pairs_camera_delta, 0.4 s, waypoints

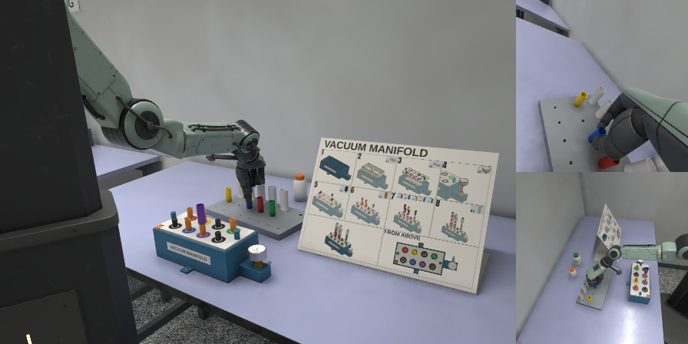R -27 74 1354, 7 93 37, 13 -38 92, 3, tips 19 41 148, 22 72 150, 8 53 81, -13 48 73. Base. Camera 545, -6 -95 -31

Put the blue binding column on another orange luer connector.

position x=-1 y=-15 z=-6 grip=-3 thumb thumb_x=+2 thumb_y=+16 thumb_z=-5 index index_x=+2 index_y=-16 index_z=-6 middle middle_x=+0 middle_y=+1 middle_z=-4 ring ring_x=+0 ring_y=+2 ring_z=-5 | base forward=+0 left=+0 turn_left=+0.0
